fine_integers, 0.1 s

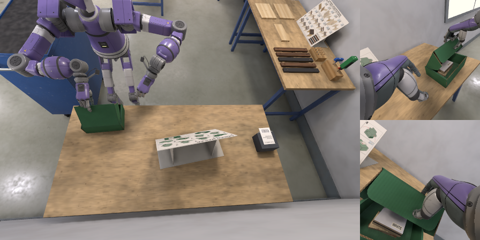R 509 -42 191, 29 0 -96, 96 2 29, 25, tips 15 20 125, 15 76 125, 7 43 74, -10 40 66. L 444 231 207, -10 -36 -93, -92 40 -6, 33, tips 15 -14 125, 15 -79 125, 6 -43 74, -10 -40 66. Base. Camera 1049 346 1039, -43 12 -89, 12 99 8
50941,-4187,19053,20425,20796,3122,2496,1478,1959,12464,1451,7585,12543,660,4325,7440,-983,4025,6626,44388,23125,20689,15413,-23819,3637,3258,1518,-1372,12453,1520,-7948,12539,645,-4313,7386,-998,-3997,6567,0,0,0

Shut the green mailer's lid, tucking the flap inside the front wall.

50637,-4232,18571,20229,20585,3442,2515,1489,1931,12476,1409,7535,12525,658,4326,7454,-982,4026,6637,44445,23135,20664,15415,-23816,3627,3251,1520,-1334,12456,1482,-8021,12514,648,-4314,7325,-1000,-3996,6576,10,16,0
